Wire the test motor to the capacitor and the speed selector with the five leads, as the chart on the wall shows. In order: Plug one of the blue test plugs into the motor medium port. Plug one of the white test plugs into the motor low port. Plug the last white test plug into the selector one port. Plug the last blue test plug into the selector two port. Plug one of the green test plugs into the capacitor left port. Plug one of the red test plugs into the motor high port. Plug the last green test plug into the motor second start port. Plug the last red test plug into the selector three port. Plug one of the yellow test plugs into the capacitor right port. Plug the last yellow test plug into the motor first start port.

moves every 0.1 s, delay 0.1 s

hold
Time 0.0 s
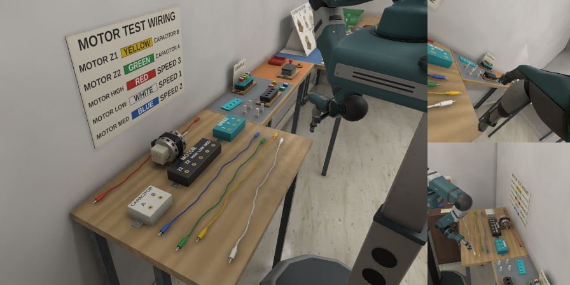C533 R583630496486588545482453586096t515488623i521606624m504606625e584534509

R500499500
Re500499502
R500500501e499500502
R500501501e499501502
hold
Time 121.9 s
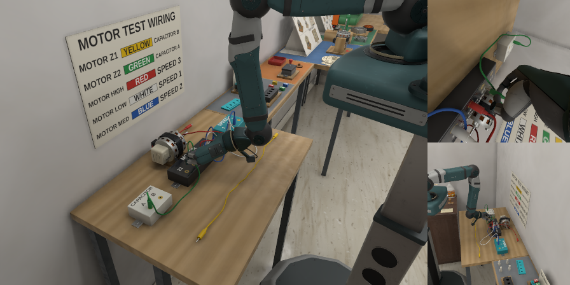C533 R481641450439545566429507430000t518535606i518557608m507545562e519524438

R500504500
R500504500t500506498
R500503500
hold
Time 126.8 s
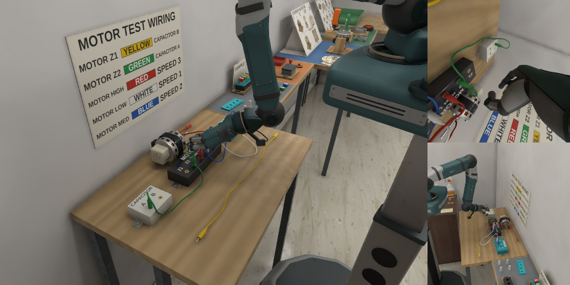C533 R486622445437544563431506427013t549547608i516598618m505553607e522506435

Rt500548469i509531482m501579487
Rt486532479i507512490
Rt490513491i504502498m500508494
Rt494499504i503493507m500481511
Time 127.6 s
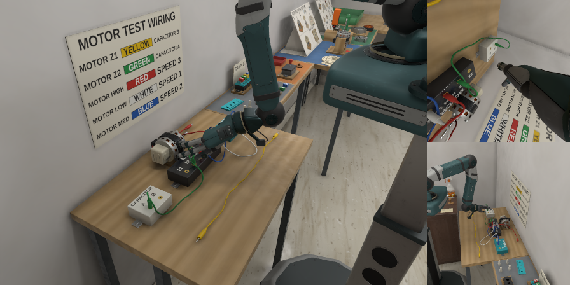C533 R486622445437544563431506427000t548590589i529624614m505556610e522506435

Rt489492503i500490505
Rt496497500i500496502m500501491
Rt499497501
R500500511496505498500t500498501
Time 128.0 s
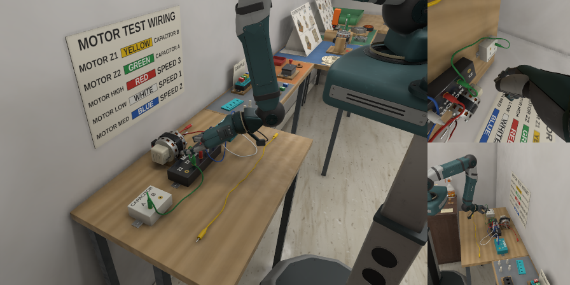C533 R486622445437544563431506427000t533580594i529610621m505540565e522506435

R500500529488513496500
R500500542482519494500t500499500
R500500547480522494500
R500501547480522495500
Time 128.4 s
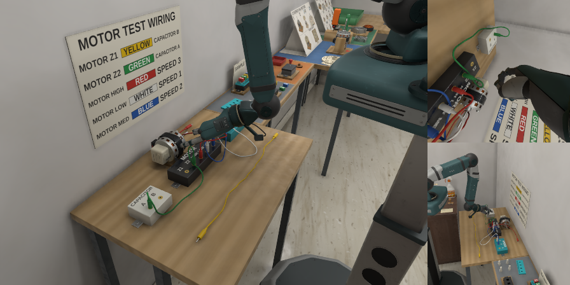C533 R486623458453560565418498442000t533578595i529610621m505541564e525499446

R500501546480523496500
R500501547481523497500
R500501548481523497500
R500502548481523498500
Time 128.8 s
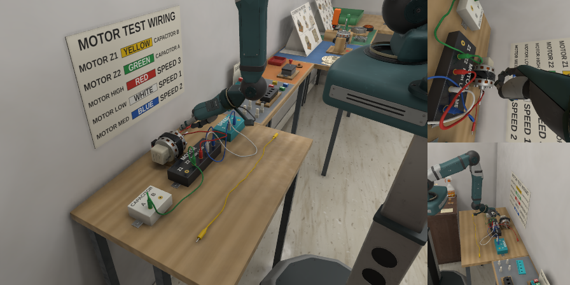C533 R487624477478580555404491474000t533578594i529610621m505541564e531494458

R501502547482524498500
R501502547482524499500
R501503548483524499500
R502507546483524500500
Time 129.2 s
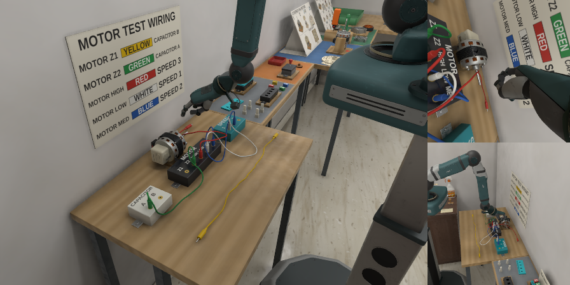C533 R487626496496593535401492512000t533578594i529610621m505541564e537493468

R502513543483524500500
R502520538484523500500
R502526532485522500500
R502528524487519501500
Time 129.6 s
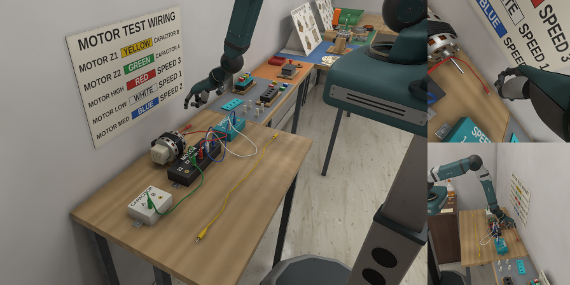C533 R488633512505599510412500547000t533578594i529610621m505541564e539501478

R502525517490515501500
R501517510494510500500
R501508505
R501502501500501500500
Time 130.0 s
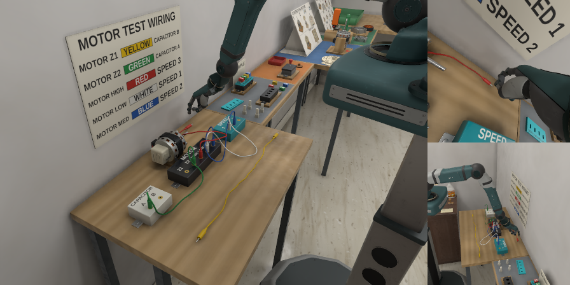C533 R488642518506600496422507562000t533578594i529610621m505541564e539508481

hold
hold
R495504499500499500500
R489509497500498500500
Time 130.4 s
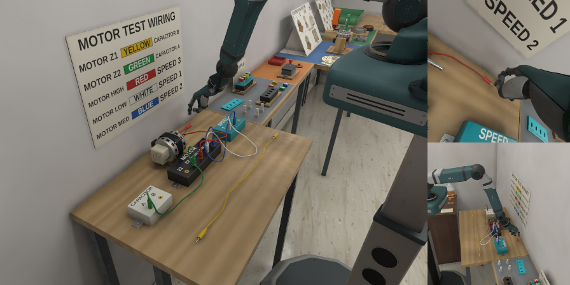C533 R488643518506600496423507563000t533578594i529610621m505541564e539509481

R487512496500498500500
R489513496500498500500
R492514497
R495516498
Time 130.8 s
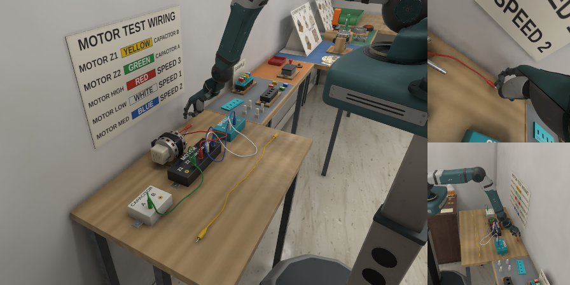C533 R483648516506600495421508560000t533578594i529610621m505541564e537516480

R498517498
R502515498
R508509495
R512503491
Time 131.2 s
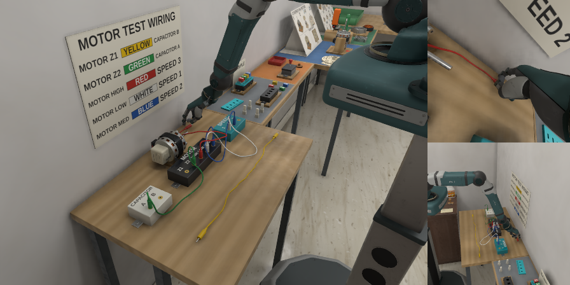C533 R483655516506600495421507560000t533578594i529610621m505541564e536521480

R514500489
R513500490
R508500494
hold
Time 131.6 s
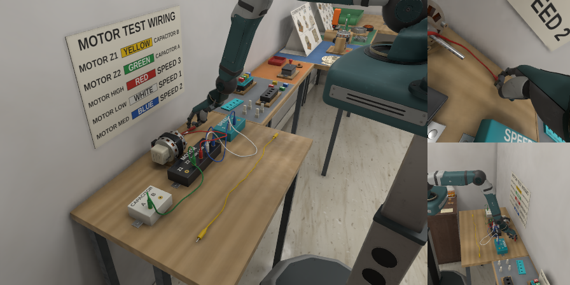C533 R488655511506600496421507560000t533578594i529610621m505541564e536518480

hold
hold
hold
R499481501
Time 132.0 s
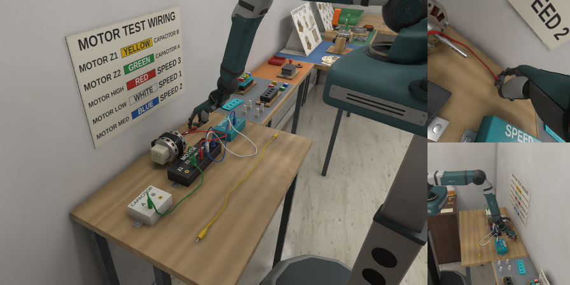C533 R489655511506600495421507560000t533578594i529610621m505541564e536518480

R498462502
R498453502
R500453501500499500500
R500453500
